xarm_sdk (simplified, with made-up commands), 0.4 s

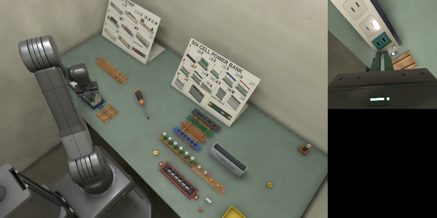R 302 365 876, 0 0 -100, 86 -52 0, 8. Base. Camera 31 -435 1944, 39 38 -84, 70 -72 1
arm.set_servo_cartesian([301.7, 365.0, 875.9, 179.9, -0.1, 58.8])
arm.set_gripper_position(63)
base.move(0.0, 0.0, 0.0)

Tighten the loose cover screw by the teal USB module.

arm.set_servo_cartesian([300.9, 365.0, 870.5, 179.9, -0.1, 5.8])
arm.set_gripper_position(0)
